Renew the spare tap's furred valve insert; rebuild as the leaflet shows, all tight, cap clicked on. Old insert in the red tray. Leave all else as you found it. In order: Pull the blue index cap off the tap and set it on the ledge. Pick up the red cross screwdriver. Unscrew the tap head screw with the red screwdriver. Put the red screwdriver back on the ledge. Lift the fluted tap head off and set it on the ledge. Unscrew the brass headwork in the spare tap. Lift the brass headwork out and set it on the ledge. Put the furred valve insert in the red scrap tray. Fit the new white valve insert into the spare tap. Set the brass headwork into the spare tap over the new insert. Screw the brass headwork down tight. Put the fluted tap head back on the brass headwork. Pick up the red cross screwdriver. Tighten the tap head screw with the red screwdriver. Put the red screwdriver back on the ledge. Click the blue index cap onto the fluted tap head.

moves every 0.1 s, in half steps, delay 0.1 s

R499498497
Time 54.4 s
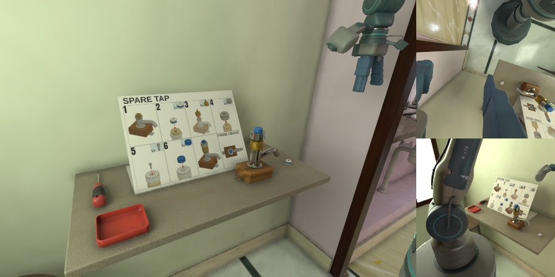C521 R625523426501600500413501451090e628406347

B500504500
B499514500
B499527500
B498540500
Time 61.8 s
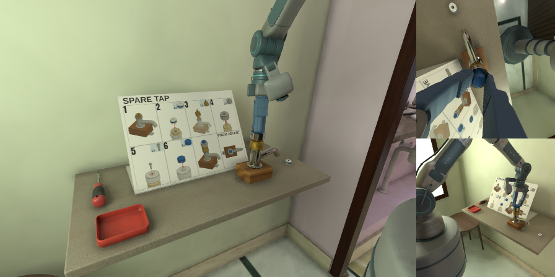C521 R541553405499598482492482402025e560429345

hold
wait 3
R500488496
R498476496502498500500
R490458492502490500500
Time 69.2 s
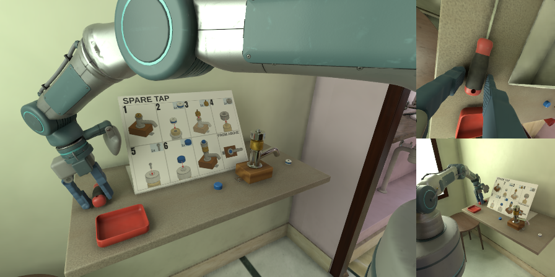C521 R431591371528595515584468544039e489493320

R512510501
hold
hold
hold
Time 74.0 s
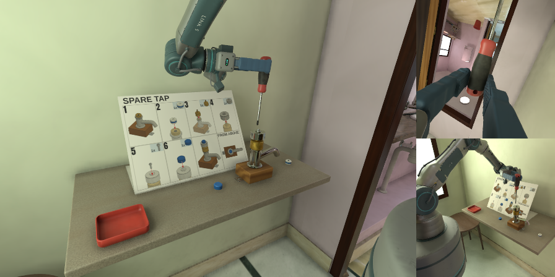C521 R543503413599507514485501599031e526444341

hold
hold
hold
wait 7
R503504496500500498500
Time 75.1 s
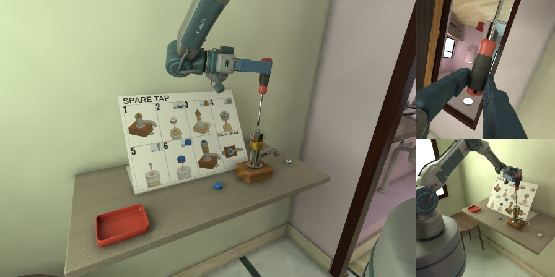C521 R543504413599506513487501599031e526446342

R505510497
R502512498
R502508498
R502508498
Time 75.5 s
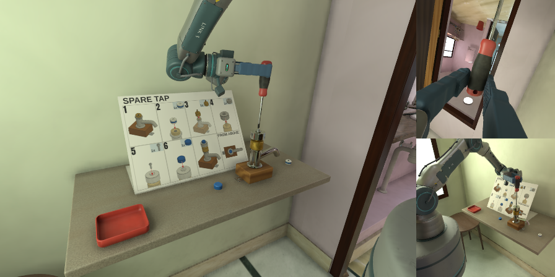C521 R544506413599505513487501599031e525447343

R502508498502498500500
R500506498500494500500
R498504498500486500500
R498504500500470502500
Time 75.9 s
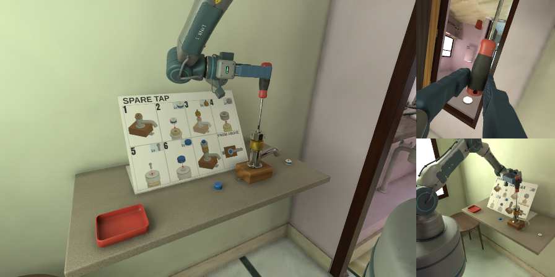C521 R543507413599504516484500599031e525448343

R496504501500456502500
R493504502500444502500
R491502501497438501500
R491502500497434501500
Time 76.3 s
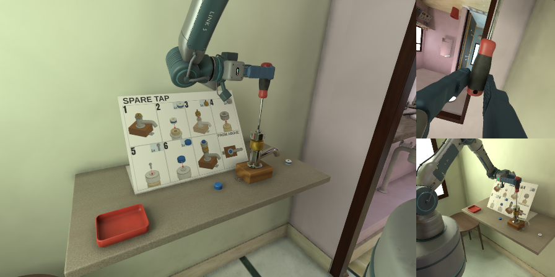C521 R542507414588504548452499588031e526437335

R492500498497434501500
R492500497497434500500
R491498494497434497500
R493498495496434495500
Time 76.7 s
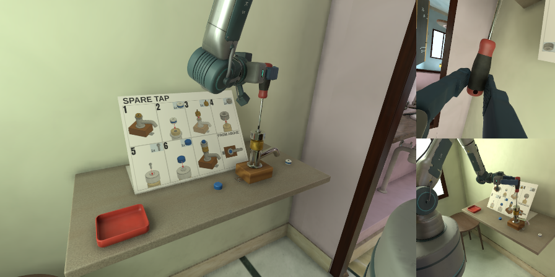C521 R540507414555504584416498555031e533424325

R496498493496434498500
R497498493497434497500
R497498491498434494500
R498498490499434494500
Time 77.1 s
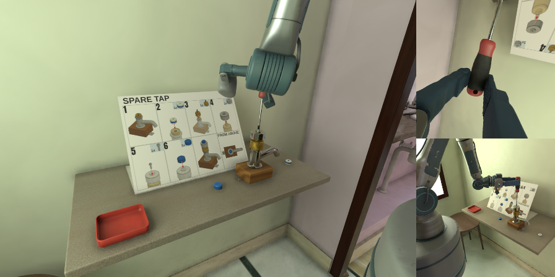C521 R537508412509505599400498509031e545416322

R499498490500434494500
R500498490500434494500
R502498490503432494500
R503498490504432495500
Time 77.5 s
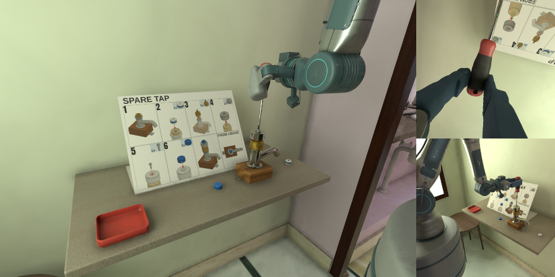C521 R536508410462505593407497463031e563413327

R503498488504432495500
R504498489505432496500
R506498489505434496500
R505498489507434496500
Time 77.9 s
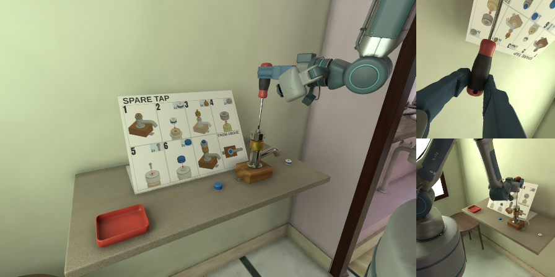C521 R536508407423505564436496423031e582416332

R507498489507434496500
R508498490508434497500
R507498492508434498500
R508498491508434497500
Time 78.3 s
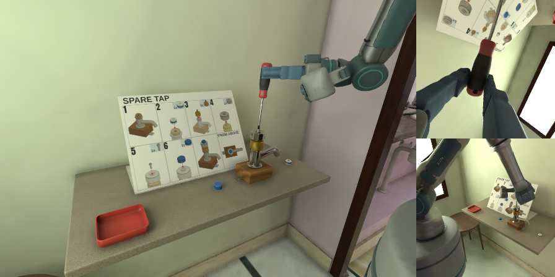C521 R538508405402505520480497402031e591424341

R507498493508436498500
R508498493506442500500
R506498494506450500500
R505498495506464503500
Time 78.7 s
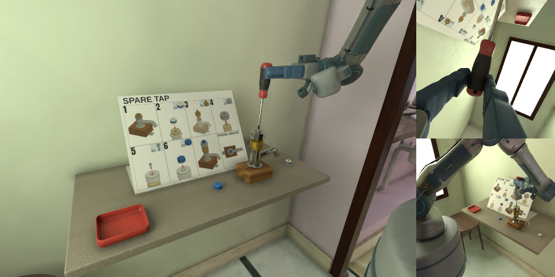C521 R540508404403505475524498403031e592437352

R501498496504478501500
R499492496504490501500
R499486497
R499478497
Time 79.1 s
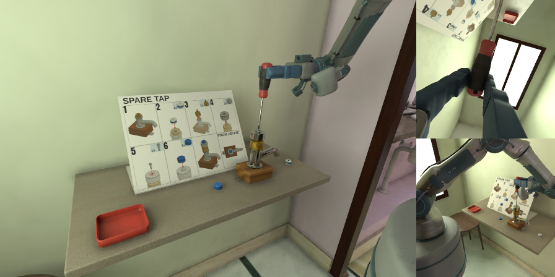C521 R540508404408506462538499408031e591443357

R499478497
R499484497
hold
hold
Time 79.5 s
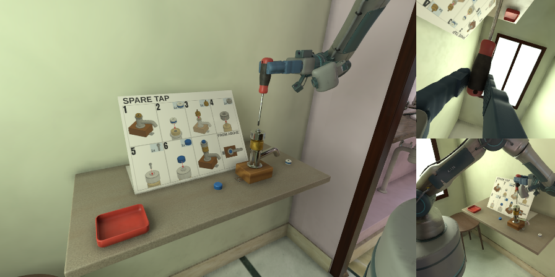C521 R540504404408505462538499408031e590441356

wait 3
R498498495
hold
R497496497
hold
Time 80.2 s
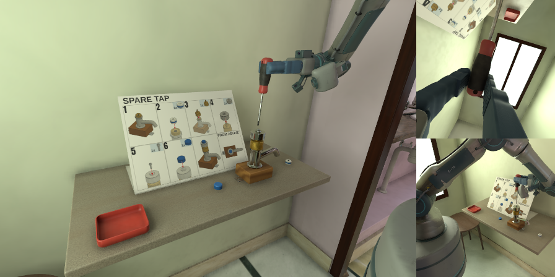C521 R540504404408505462538500408031e590441356

hold
hold
R500498496
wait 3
R495500491502508496500
R492502488503520493500
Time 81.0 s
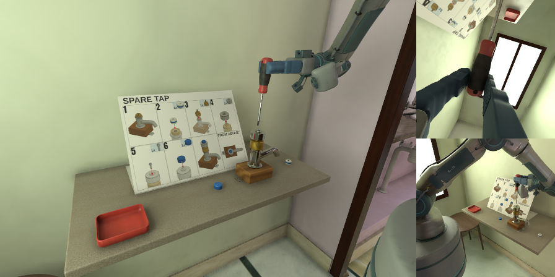C521 R540505404408506462538500407031e590441356

R491498490503538493500
R492496499501554496500
R491496504500570498500
R491498507500580500500
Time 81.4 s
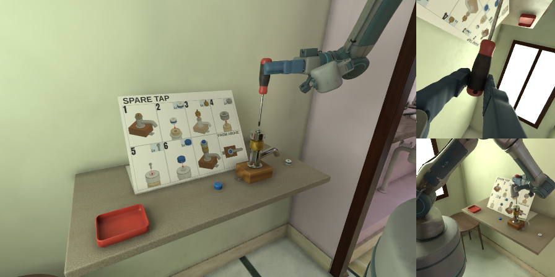C521 R538505403401509492508500400031e592431348

R492496508500586498500
R493498509498586498500
R494498508497582499500
R494498510500578500500
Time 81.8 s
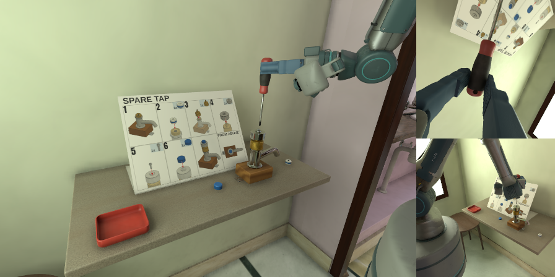C521 R536505405414509551449500414031e588416333

R495498511500574500500
R498498510500570500500
R501496508500566500500
R499494509500566500500
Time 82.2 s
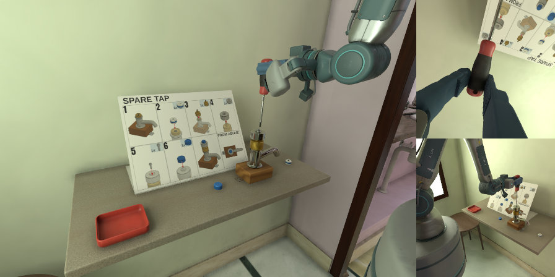C521 R536505408451509587413500451031e574410324

R500494509500568500500
R499494508500570500500
R500496508502570500500
R501496508502574502500
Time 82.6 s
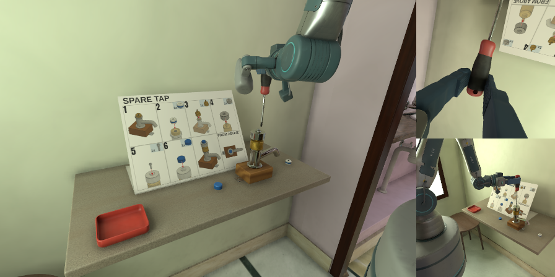C521 R538505410497510599400501497031e556410318

R504496508502580502500
R505494507500584502500
R506496504500586500500
R508496503503586501500
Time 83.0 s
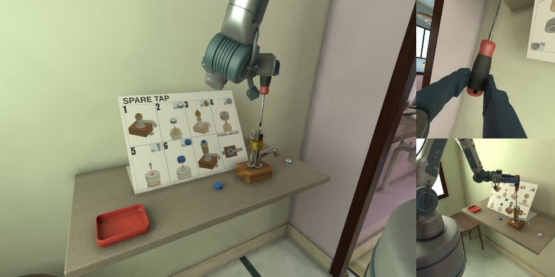C521 R539505412552510585414500552031e539417319

R511498502503586500500
R511498500500582500500
R511498498500574500500
R511498497501562498500
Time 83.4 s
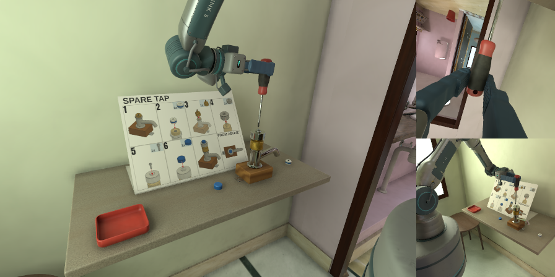C521 R541505413591510540459501591031e528432331

R510498495501544498500
R507498496501526498500
hold
hold
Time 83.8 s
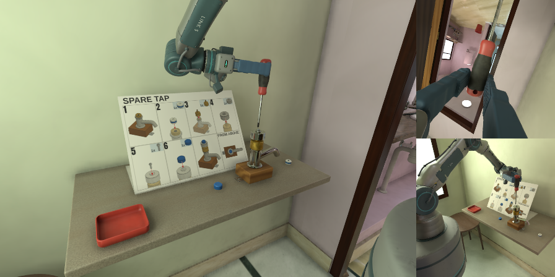C521 R543505412599509513487501599031e526445341

hold
hold
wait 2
R504496501
R506496501
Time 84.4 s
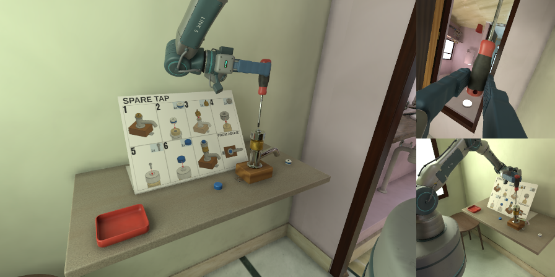C521 R543505412599509513487500599031e526446342

hold
hold
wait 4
R500502500502500500500
R500504500502500498500
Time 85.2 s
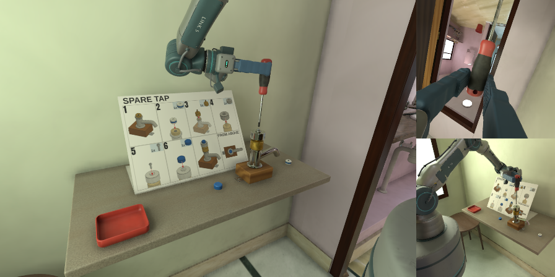C521 R543505413599509513487500599031e526445342

R500506500
R502506498
R502508498
R502508498
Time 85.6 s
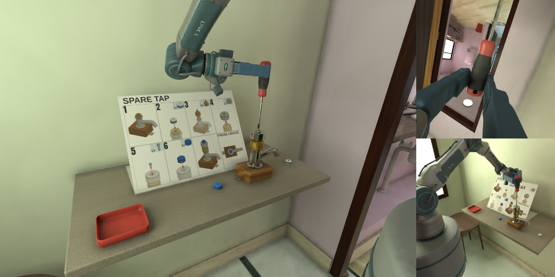C521 R543507413599508513487500599031e525447342

R500504498500494500500
R500502498502484500500
R498502500502468500500
R496500501500452502500
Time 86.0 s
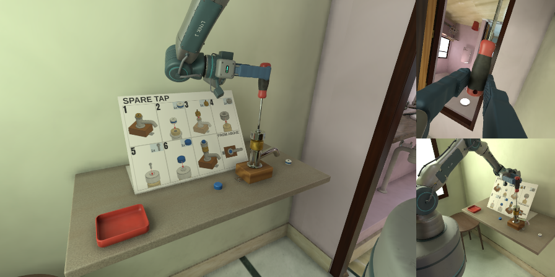C521 R542507413597507521479499598031e525446341

R492500500500440502500
R492500497499432502500
R491498496499430502500
R492498495497430501500
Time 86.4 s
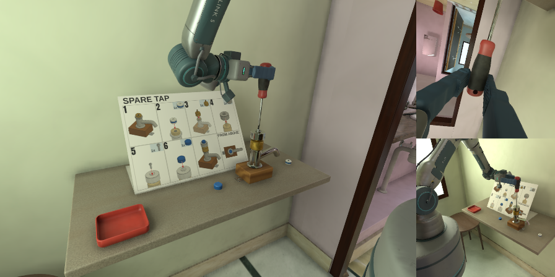C521 R541507413578507562438499578031e528431330

R492498494498430499500
R493498493499430499500
R496498491496430498500
R497498490496430497500
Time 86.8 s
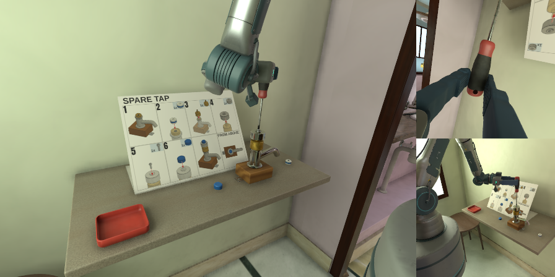C521 R538508412537507593407498537031e537419322

R498498490497432497500
R498498490499432496500
R499498490500432496500
R500498490500432496500
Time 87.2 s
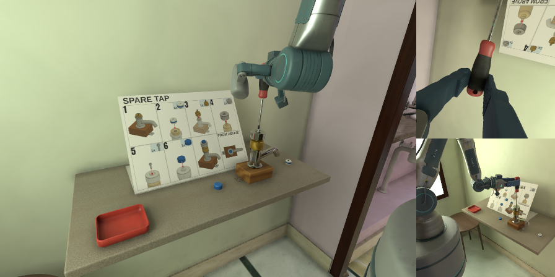C521 R537508410487507599401498487031e553413322

R503498490501432496500
R503498490501432496500
R505498489502430496500
R504498489502428497500
